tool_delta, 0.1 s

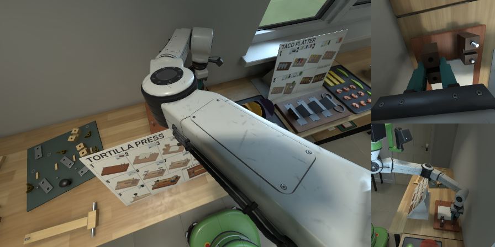R 59 485 466, 0 100 0, 31 1 -95, 30. Base. Head -17 63. Camera 618, 0 89 45, 100 0 0

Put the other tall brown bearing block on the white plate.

R500501524500500500490 B500500500 E501500
